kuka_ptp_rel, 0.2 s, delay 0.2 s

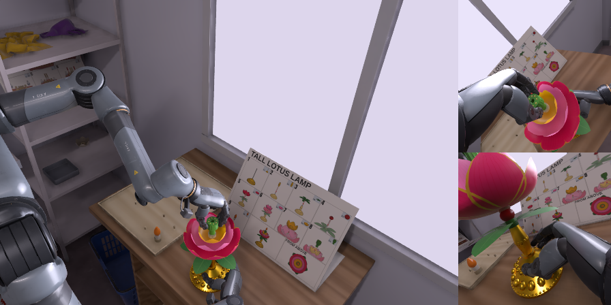R joints 1 23 5 78 103 -63 -26, 514 -220 43, -3 91 -41, 97 12 19, 48, tips 22 17 124, 26 77 124, 6 85 125, -13 41 61. L joints 102 16 -99 96 58 -65 102, 514 -203 244, 1 1 -100, -97 22 -1, 26, tips 16 -28 123, 26 -70 124, 6 -70 124, -13 -40 60. Torso joints 761. Base. Camera 66 -761 1034, 53 60 -60, 77 -64 5

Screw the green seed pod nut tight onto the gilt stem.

R: PTP_REL {A1 0.07, A2 0.01, A3 0.02, A4 -0.11, A5 0.02, A6 -0.04, A7 -0.01}
R: GRIP(33.0)
L: PTP_REL {A1 -0.91, A2 5.12, A3 -1.18, A4 1.92, A5 0.41, A6 15.03, A7 -19.49}
L: GRIP(10.9)
L: SET_thumb({thumb_x 0.3, thumb_y 1.4, thumb_z -0.2})
